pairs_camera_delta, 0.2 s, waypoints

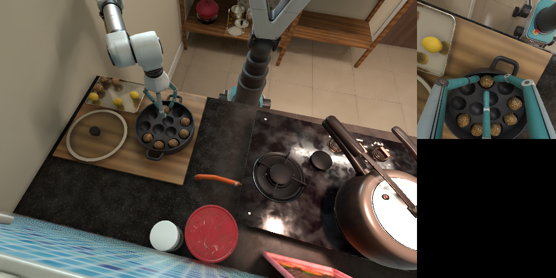R -175 -119 856, -2 45 89, 92 36 -16, 38, tips 0 -26 199, 22 13 199, -22 13 199. Base. Camera 759, 2 -46 -89

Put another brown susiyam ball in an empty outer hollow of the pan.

position x=+0 y=-5 z=-9 grip=+1 thumb thumb_x=+0 thumb_y=+0 thumb_z=+0 index index_x=-1 index_y=+0 index_z=+0 middle middle_x=-1 middle_y=+0 middle_z=+0 | base forward=+0 left=+0 turn_left=+0.0
